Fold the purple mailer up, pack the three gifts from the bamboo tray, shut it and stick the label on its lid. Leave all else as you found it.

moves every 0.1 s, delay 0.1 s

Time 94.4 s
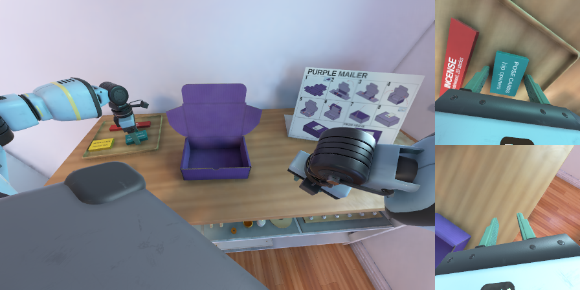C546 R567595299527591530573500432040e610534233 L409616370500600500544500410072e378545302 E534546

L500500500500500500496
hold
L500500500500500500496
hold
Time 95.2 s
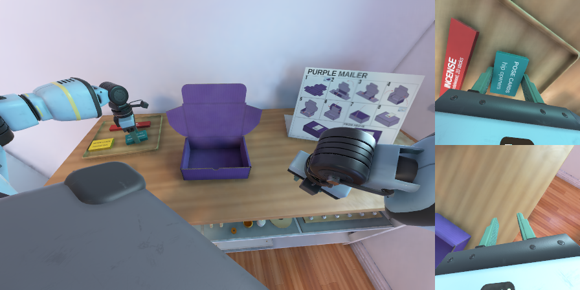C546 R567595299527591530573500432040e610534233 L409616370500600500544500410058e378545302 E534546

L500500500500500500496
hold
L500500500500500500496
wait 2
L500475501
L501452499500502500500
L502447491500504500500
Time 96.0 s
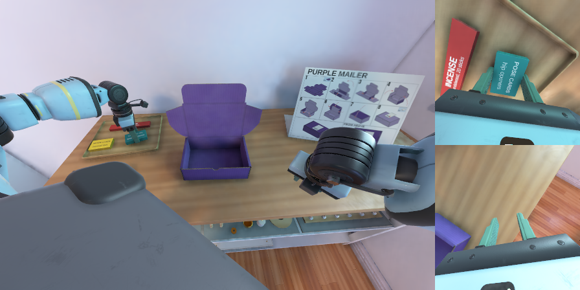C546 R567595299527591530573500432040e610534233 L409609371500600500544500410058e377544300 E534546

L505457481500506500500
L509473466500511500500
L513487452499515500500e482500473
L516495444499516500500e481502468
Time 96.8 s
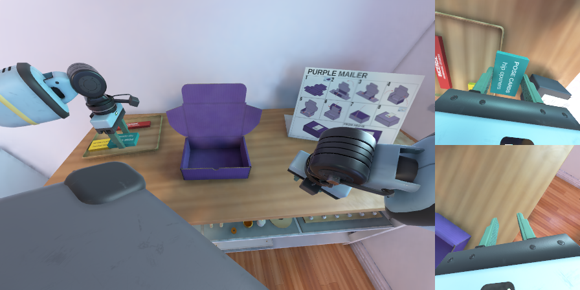C546 R567595299527591530573500432040e610534233 L420593340499600501512501401058e367542283 E534546

L550502484499505500500
L556501494
L558501499
L559501501
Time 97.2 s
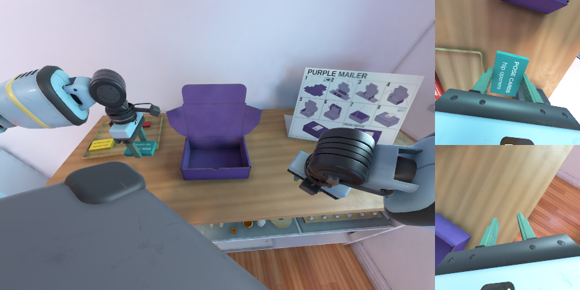C546 R567595299527591530573500432040e610534233 L441594332499600500503500400058e373542295 E534546

L559501502500500499500
L559500502
L559500502e548501538
L559501502e552501534
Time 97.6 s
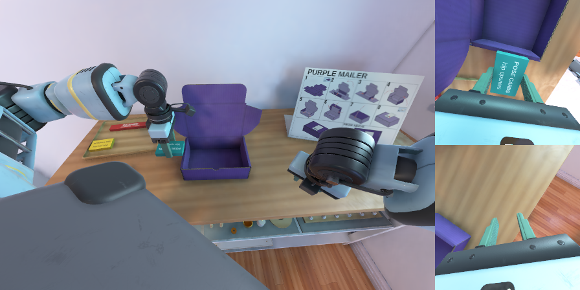C546 R567595299527591530573500432040e610534233 L469594333500600500503500400058e397544319 E534546

L559500502e553500529
L559501501e557501525
L558501502e557500520
L558501502
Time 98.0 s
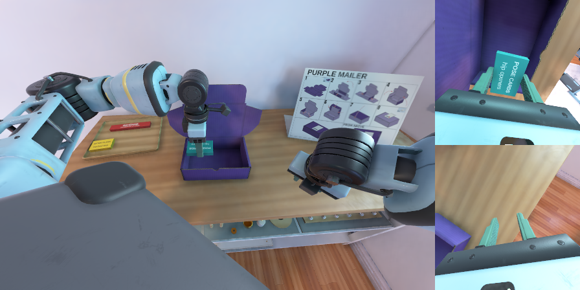C546 R567595299527591530573500432040e610534233 L495594333499600500503500400058e422544330 E534546

L555499502
L534500500
L512500500
hold
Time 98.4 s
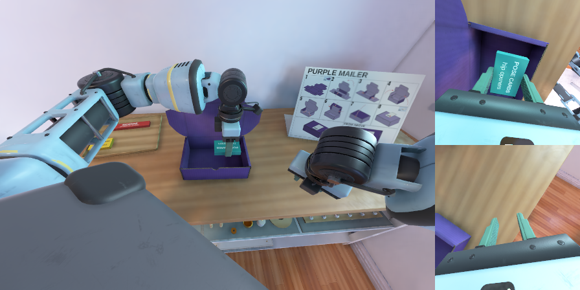C546 R567595299527591530573500432040e610533233 L513594334499600500503500400058e436544332 E534546

hold
L498517501
L498535501500501500500
L498544501
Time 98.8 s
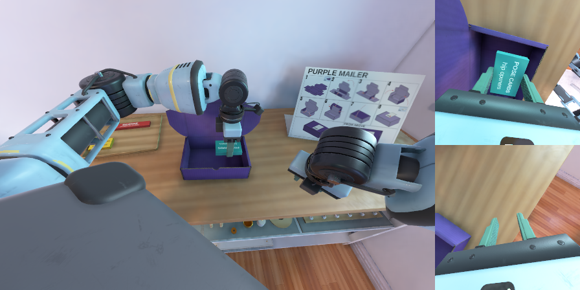C546 R567595299527591530573500432040e610534233 L513599334500600500503500400058e436548332 E534546

L499541500e499516498
L500532499e500512498
L500522500500500500511e500507499
L500512500
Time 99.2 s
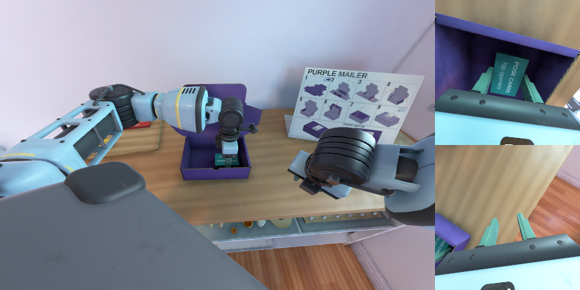C546 R568595299527591530573500432040e610534233 L513614334500600500502500400058e436553332 E534546

hold
hold
hold
hold
L500477499
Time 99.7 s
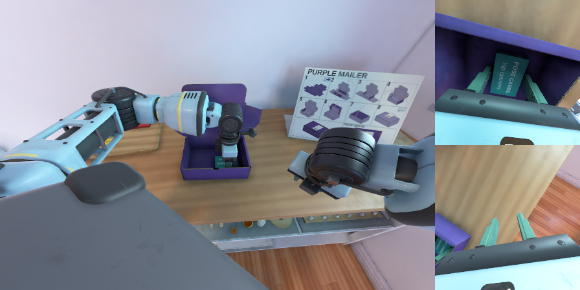C546 R567595299527591530573500432040e610534233 L513617334500600500503500400069e436554332 E534546

L499454499
L497445499
L492451498500500500514
L473468498500499500500e474483497
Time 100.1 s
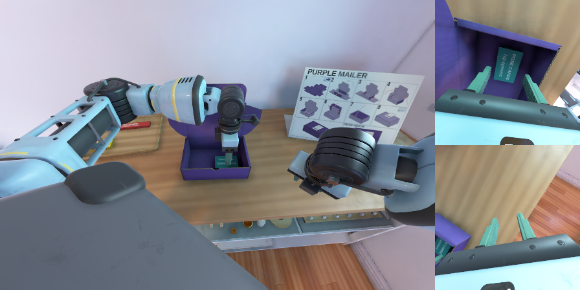C546 R567595299527591530573500432040e610534233 L512601334500600500503500400069e435548332 E534546

L452485499
L439496499
L435498499500499500500
L434500499
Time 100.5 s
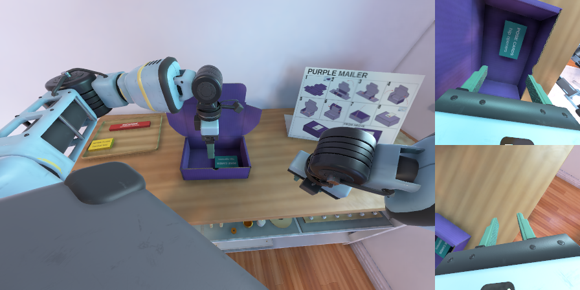C546 R567595299527591530573500432040e610534233 L495592333501600500503500400083e417544329 E534546

L433500499499499501500
L433501499499499501500
L433500499
L434500499500498500500
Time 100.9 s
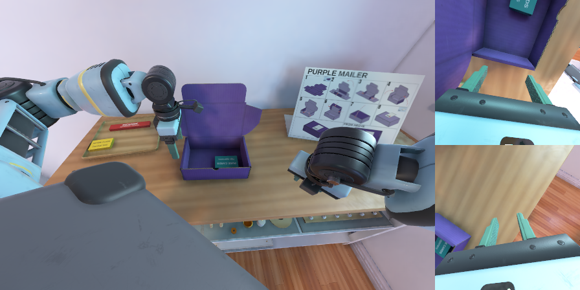C546 R567595299527591530573500432040e610534233 L462592333500600500505500400083e385543309 E534546

L434500499
L435500502500499501500e464497449
L436500506500498501500e472500452
L437502512e480499459
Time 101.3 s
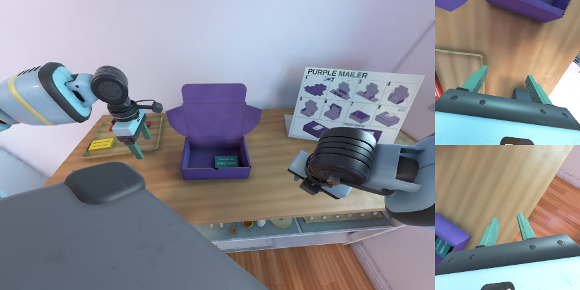C546 R567595299527591530573500432040e610534233 L433592333501600500507500400083e369542286 E534546

L438502518500498501500e486500468
L440502525500497501500e492500480
L442503530500497500500e497499491
L443504533500497500500e500499500
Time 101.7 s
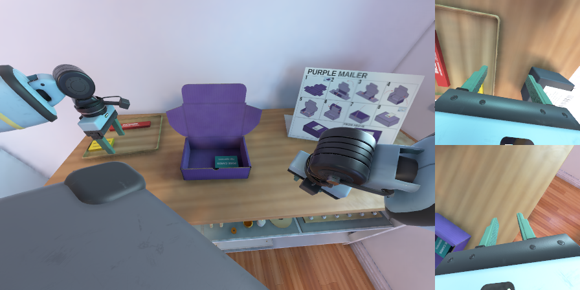C546 R567595299527591530573500432040e610534233 L407593341501600500511500401083e365542276 E534546

L443504534500497501500e503502509
L444506534500497501500
L449511532500497501500
L465523522501497501500
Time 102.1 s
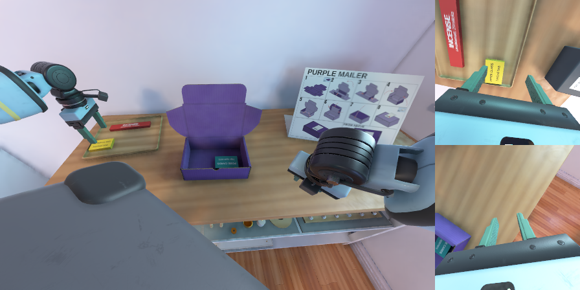C546 R568595299527591530573500432040e610534233 L382596355501600499516499401083e366542281 E534546

L483532512501498501500
L495523505
hold
hold
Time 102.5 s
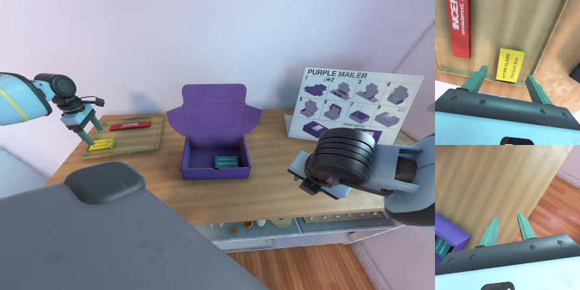C546 R567595299527591530573500432040e610534233 L375606360500600500518500402083e367542283 E534546

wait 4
L501500500
hold
hold
hold
